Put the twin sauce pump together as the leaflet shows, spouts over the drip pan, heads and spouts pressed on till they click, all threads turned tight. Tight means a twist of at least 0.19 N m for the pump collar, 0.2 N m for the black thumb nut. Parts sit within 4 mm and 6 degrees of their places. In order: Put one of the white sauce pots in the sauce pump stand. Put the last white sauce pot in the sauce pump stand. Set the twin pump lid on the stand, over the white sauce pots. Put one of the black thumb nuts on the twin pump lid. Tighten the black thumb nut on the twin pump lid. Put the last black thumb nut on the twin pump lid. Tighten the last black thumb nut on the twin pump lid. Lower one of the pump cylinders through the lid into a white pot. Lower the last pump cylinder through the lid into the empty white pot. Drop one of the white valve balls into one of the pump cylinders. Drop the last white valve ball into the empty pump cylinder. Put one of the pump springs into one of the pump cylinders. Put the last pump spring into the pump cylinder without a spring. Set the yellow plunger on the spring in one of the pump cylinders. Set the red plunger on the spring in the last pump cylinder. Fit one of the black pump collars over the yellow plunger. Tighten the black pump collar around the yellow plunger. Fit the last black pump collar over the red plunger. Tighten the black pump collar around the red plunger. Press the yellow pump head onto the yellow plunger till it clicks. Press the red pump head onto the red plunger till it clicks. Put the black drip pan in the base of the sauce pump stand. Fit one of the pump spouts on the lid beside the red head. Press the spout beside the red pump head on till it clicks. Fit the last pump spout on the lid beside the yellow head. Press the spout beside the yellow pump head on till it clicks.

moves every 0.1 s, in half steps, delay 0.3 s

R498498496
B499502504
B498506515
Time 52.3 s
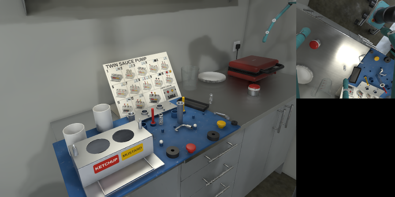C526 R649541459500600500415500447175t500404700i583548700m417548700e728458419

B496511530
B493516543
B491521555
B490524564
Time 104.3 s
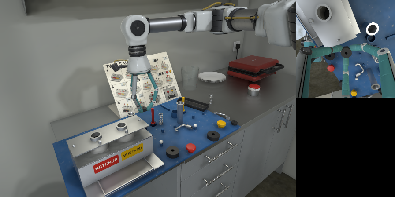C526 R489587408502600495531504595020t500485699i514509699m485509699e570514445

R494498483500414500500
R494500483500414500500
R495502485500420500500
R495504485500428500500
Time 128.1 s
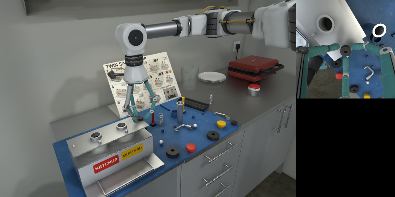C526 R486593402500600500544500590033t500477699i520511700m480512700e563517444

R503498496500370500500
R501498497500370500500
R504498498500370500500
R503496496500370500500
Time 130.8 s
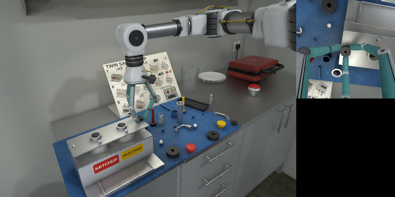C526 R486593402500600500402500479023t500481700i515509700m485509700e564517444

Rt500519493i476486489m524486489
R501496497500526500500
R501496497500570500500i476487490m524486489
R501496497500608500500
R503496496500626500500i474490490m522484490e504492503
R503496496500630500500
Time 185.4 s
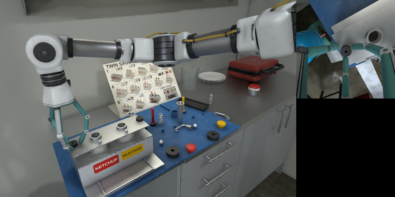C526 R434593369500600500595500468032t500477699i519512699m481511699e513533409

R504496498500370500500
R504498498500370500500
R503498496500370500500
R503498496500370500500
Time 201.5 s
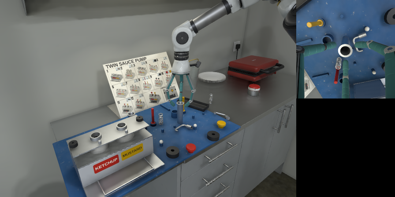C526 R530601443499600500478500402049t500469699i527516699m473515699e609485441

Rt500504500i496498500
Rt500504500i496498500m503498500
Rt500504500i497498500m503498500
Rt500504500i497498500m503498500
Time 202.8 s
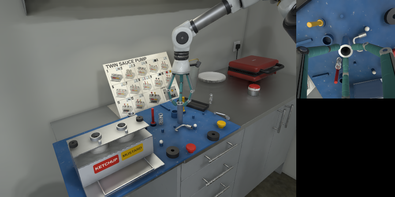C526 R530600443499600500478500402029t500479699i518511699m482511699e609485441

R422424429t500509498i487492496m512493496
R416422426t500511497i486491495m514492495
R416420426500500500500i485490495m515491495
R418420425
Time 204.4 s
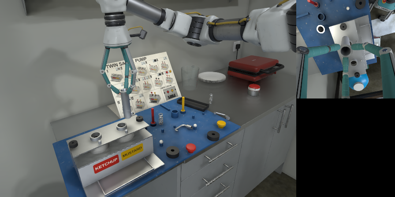C526 R473562395501600500478500403028t500479699i518511699m482510699e544522436

hold
hold
hold
hold
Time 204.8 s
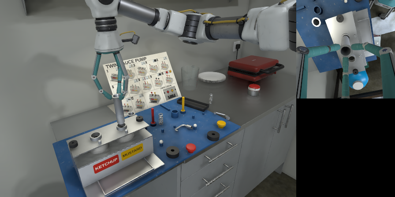C526 R469564392500600500478500403028t500479699i518511699m482510699e541520435

hold
R505496497
hold
R505496497
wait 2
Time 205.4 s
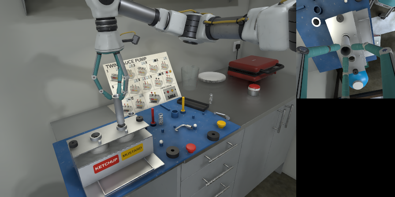C526 R469564392500600500478500403028t500479699i518511699m482510699e541520435

hold
R503500496
R504504494
R504508494
R504508496
R503508496
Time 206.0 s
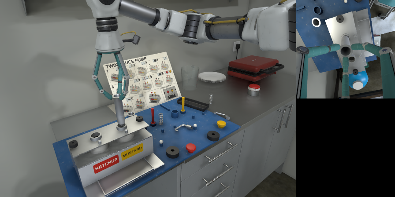C526 R469564392500600500478500403028t500479699i518511699m482510699e541520435

R503508496
hold
Rm515492494
R504498498
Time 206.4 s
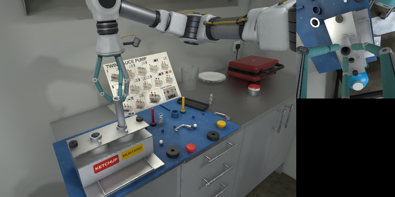C526 R470567392500600500478500403028t500479699i518511699m482510699e542521435

hold
hold
R501508497
R501524497
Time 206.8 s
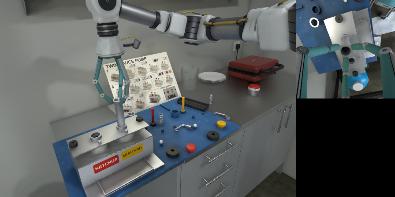C526 R470568391500600500478500403028t500479699i518511699m483510699e542521435

R504544498
R504558498
R504566498
R504570498
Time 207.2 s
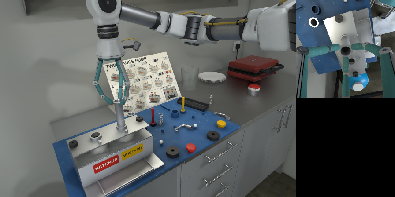C526 R469570392500600500478500403028t500479699i518511699m483510699e542522435

R504564498
R504554498
R504538498
R504522498
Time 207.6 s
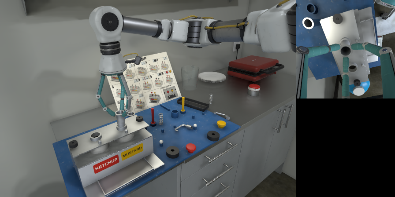C526 R470582392500600500478500402028t500479699i518511699m483510699e544525436

R502508499
hold
hold
R503496496
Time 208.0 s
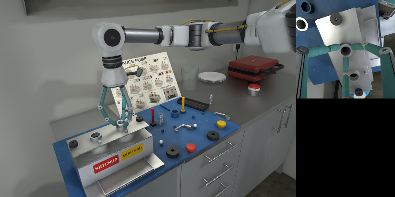C526 R470591392500600500478500403028t500479699i518511699m483510699e546527436

Ri484490494m514491495
Rt500508498i488493495m510493496
Rt500503500i496498499m504498499
Rt500499500i501500500m500501500
Ri501501500m499501500
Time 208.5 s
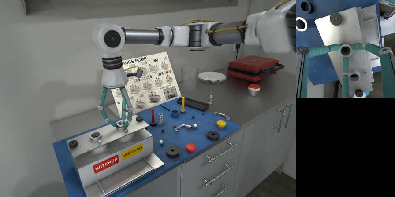C526 R470591392500600500478500403028t500479699i518511699m483510699e546528436

Rt500498500i502501500m499501500
Rt500497500i503502500m497502500
Rt500494500i506503500m494503500
hold
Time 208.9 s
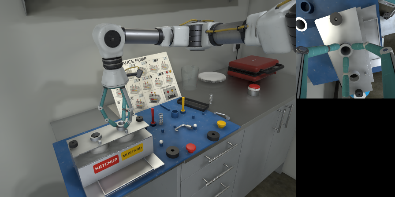C526 R470591392500600500478500403032t500477699i520512699m482511699e546528436

Rm496502500
Rt500499500
R502496499
R504484509
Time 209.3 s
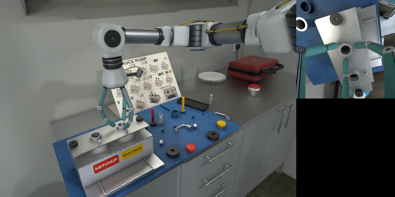C526 R470591392500600500478500403043t500472699i525514699m476514699e546528436

R507474523500498500500
R512472550500496500500
R516482577500492500500
R520498598500492500500
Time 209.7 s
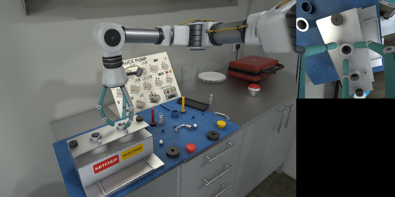C526 R470590393500600500478500403046t500471699i526515699m475515699e546527437

R520512604500492500500
R520522598500492500500
R516526586501492502500
R512526561501494502500
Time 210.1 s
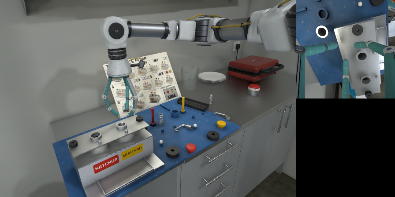C526 R472588408500600500482500402046t500471699i526515699m475515699e553524440

R508524538
R506514517
R504506504
hold
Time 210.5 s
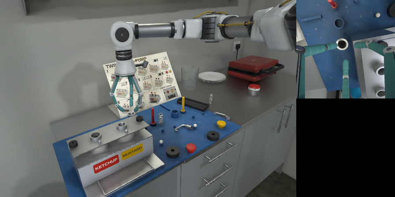C526 R475593422500600500486500401046t500471699i526515699m475515699e562522443

hold
hold
R501504497t500498500i502501500m498501500
R501512497
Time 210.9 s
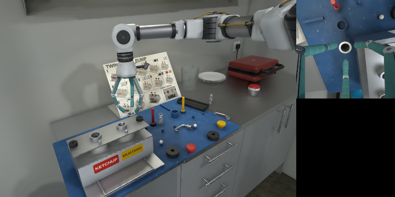C526 R475595424500600500487500401046t500471699i526515699m475515699e563521443

R501522497
R503526496
R504522498
R502514499
R501506497
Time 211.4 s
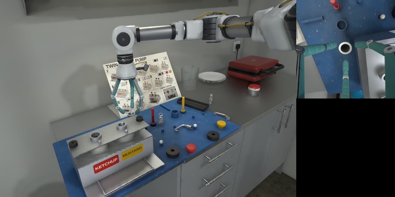C526 R475597424500600500486500401050t500469699i527516699m473516699e563522443

hold
hold
hold
Rt500502500i498499500m501499500
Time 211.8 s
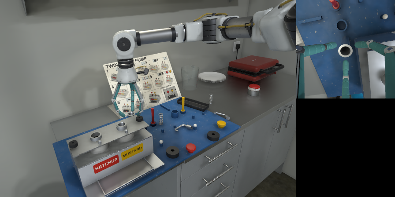C526 R475601424500600500487500401050t500469699i527516699m473516699e563523443

Rt500504500i496498500m503498500
Rt500504500i496498500
Rt500504500i496498500m503498500
Rt500504500i496498500m503498500
Rt500504500i496498500m503498500
Rt500504500i496498500m503498500
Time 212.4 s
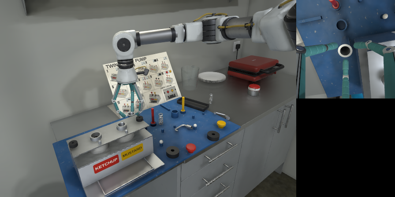C526 R475601424500600500487500401043t500473699i524514699m475514699e562523443

Rt500504500i496498500m503498500
Rt500499500i496497500m503498500
Ri501500500m499501500
Rt500505499i495496498m505498499
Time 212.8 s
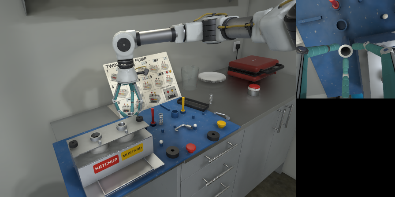C526 R475601424500600500487500401033t500477699i520512699m479512699e563523443

Rt500511498i488493496m511494497
R504494498t500514496i484491494m515491495
R503476496t500512496i484491494
R501452493t500507498i490493497m510494497
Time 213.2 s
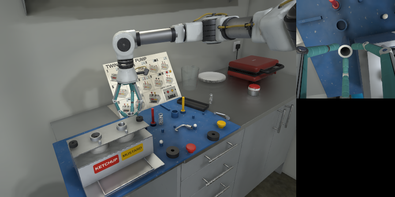C526 R475601424500600500486500401032t500477699i519511699m480512699e563523443

R496420487
R491396478
R486382467t500509498i488492496m512493497
R482378460t500510497i486492495m513492496e455488487
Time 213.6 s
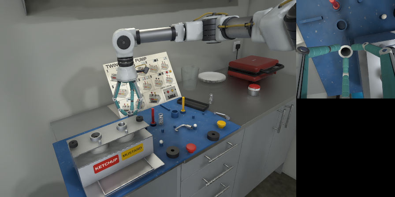C526 R475597424500600500486500401029t500480699i517511699m481511699e563522443

R473384446t500511497i484491495m515492495e441488480
R466396432e426490472
R455428410e412500461
R447458394e412498457
